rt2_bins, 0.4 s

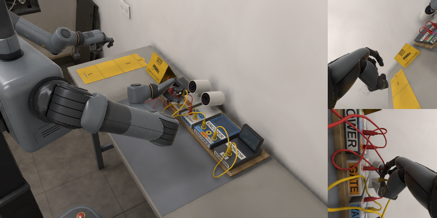R 639 -141 96, 48 -75 -45, 86 32 39, 1, tips 15 33 108, 25 55 109, 6 45 63, -14 43 56. L 545 282 196, 56 14 -82, -80 34 -49, 12, tips 18 -26 107, 26 -66 109, 6 -44 75, -13 -41 66. Base. Camera -178 -808 927, 54 53 -65, 70 -71 1

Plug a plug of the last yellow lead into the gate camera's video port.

0 138 128 118 128 128 128 255 128 128 128 128 128 128 128 128 128 128 128 128 128 128 128 128 128 128 222 128 128 128 128 128 128 128 128 128 128 128 128 128 128 128
